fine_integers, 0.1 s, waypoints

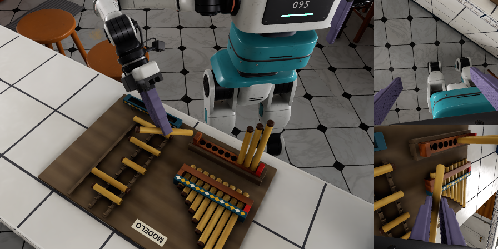R 405 -420 1046, 61 31 -73, 64 36 68, 14. L 289 97 1200, 0 0 -100, 0 -100 0, 128. Base. Camera 894 -470 1668, -62 14 -77, 17 98 4
40481,-41951,104591,13271,22438,8673,1423,28901,9745,120034,31399,28,2,12800,0,0,0

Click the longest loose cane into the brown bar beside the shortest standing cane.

42438,-35239,105082,4489,23072,7968,16,28934,9760,120038,31394,32,1,12800,53,12,6
